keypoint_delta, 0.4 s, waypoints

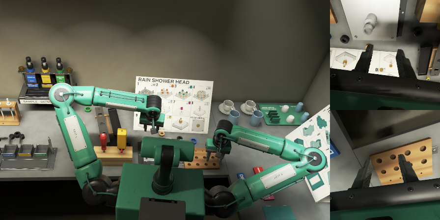R 350 1191 937, 0 100 1, -100 0 5, 50. L 40 1117 1036, 2 97 22, -100 0 10, 45. Base. Camera 1306, 6 69 72, 100 -9 0

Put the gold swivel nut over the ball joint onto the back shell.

R499500500500499501500500501 L351481529486503479506504485 B500500500
